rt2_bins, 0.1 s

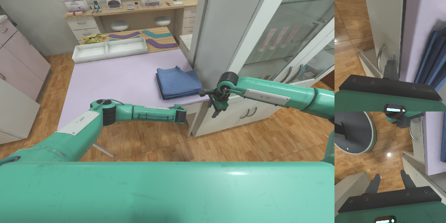R 498 -252 935, -1 1 -100, 99 17 0, 60. L 606 -72 775, 66 -1 -75, 75 -2 66, 0. Base. Head 0 56. Camera 125 -1 1489, 55 0 -83, 0 -100 0

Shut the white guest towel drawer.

0 128 128 128 128 128 128 116 128 128 128 128 128 128 255 128 128 128 128 128
